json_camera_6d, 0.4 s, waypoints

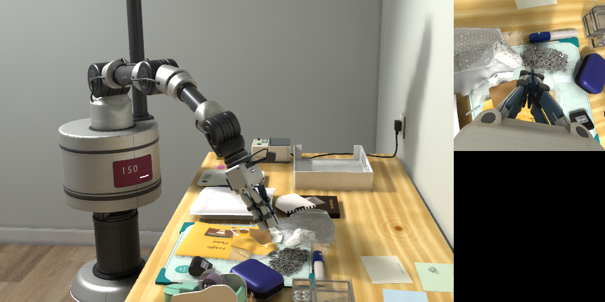R 100 175 1464, 44 90 -2, -48 21 -85, 2. Camera 633, -2 -97 -26
{"arm": {"position": [0.100, 0.175, 1.464], "rotation": [0.759, -0.380, -0.529, -0.484, 0.215, -0.848], "gripper": 0.002}}

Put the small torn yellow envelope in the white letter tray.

{"arm": {"position": [0.105, 0.187, 1.454], "rotation": [0.693, -0.405, -0.597, -0.553, 0.234, -0.800], "gripper": 0.053}}
